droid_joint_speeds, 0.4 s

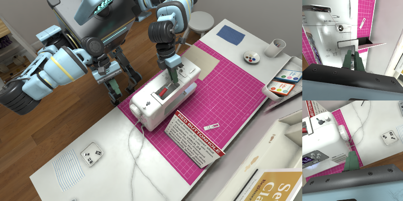R joints 147 46 -86 137 -97 99 -81, 442 -188 276, 57 -11 -82, -19 -98 0, 0. L joints 149 14 -93 84 91 -85 -34, 593 18 317, 45 -3 -89, 86 -24 44, 10. Torso joints 319. Base. Camera 802 -298 896, -32 27 -91, 69 72 -3

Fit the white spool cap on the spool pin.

[0.00, 0.00, 0.00, 0.00, 0.00, 0.00, 0.00, 0.98, -0.01, -0.02, 0.00, 0.00, -0.01, 0.00, 0.02, 0.94, 0.000, 0.000, 0.000, 0.000]
